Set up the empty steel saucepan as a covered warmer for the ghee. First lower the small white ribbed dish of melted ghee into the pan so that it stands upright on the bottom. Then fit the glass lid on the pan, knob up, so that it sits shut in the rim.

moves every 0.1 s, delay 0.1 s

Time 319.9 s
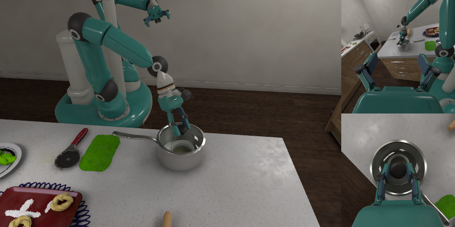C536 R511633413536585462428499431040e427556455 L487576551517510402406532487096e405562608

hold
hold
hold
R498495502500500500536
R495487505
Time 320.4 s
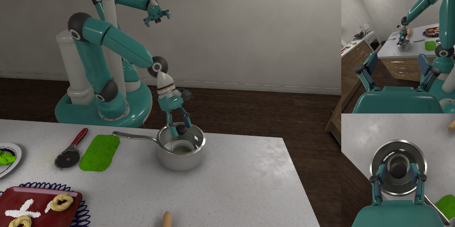C536 R511633413536585462428499431060e427556455 L487576551517510402406532487096e405562608

R491476509
R488465512
R487459513
R489456512
R492459509
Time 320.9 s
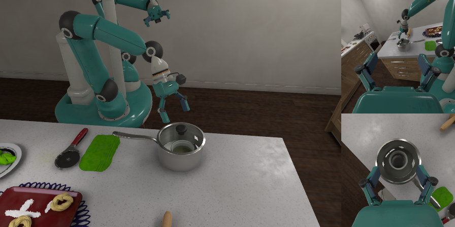C536 R506619418536585462428499431094e417556459 L486576551517510402406532487096e405562608

R494467506
R496478504
R498487502
R499493501
hold
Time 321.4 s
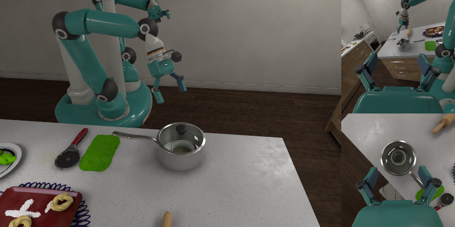C536 R503604421536585462428500431096e412557459 L487576551517510402406532487096e405562608

R500499500
hold
hold
hold
hold
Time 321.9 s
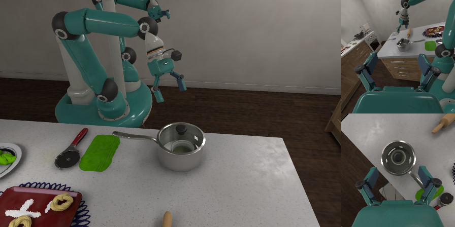C536 R503604421536585462428499431096e412557459 L487576551517510402406532487096e405562608

hold
hold
hold
hold
hold
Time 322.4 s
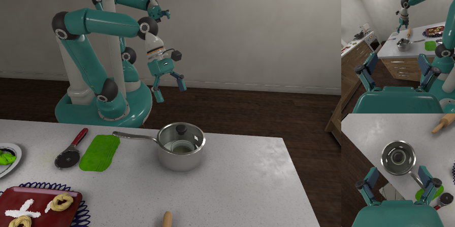C536 R503604421536585462428499431096e412557459 L487576551517510402406532487096e405562608

hold
hold
hold
hold
hold
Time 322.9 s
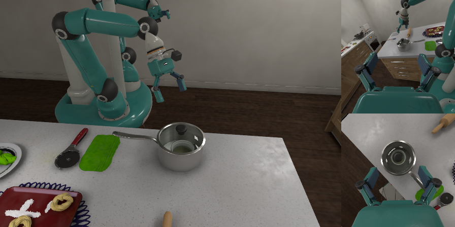C536 R503604421536585462428499431096e412557459 L487576551517510402406532487096e405562608

hold
hold
hold
hold
hold
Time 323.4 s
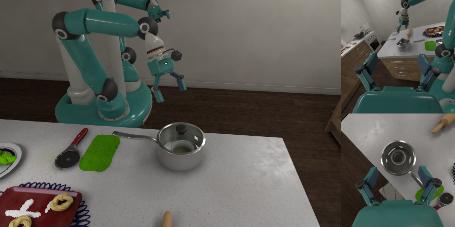C536 R503604421536585462428499431096e412557459 L487576551517510402406532487096e405562608

done
